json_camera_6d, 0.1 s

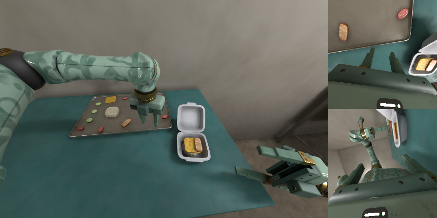R 230 142 289, -96 -18 19, -1 75 66, 110. L -56 50 435, 0 75 67, 96 18 -21, 42. Base. Head 17 41. Camera 399, 0 -75 -66
{"right": {"position": [0.230, 0.142, 0.289], "rotation": [0.266, -0.635, 0.725, -0.009, 0.751, 0.661], "gripper": 0.110}, "left": {"position": [-0.056, 0.050, 0.435], "rotation": [0.280, -0.639, 0.716, 0.960, 0.184, -0.211], "gripper": 0.042}, "base": [0.000, 0.000, 0.000], "head": [0.300, 0.723]}

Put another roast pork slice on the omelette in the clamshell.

{"right": {"position": [0.229, 0.142, 0.289], "rotation": [0.266, -0.635, 0.725, -0.009, 0.751, 0.660], "gripper": 0.110}, "left": {"position": [-0.102, 0.041, 0.455], "rotation": [0.337, -0.625, 0.704, 0.942, 0.228, -0.248], "gripper": 0.042}, "base": [0.000, 0.000, 0.000], "head": [0.297, 0.722]}
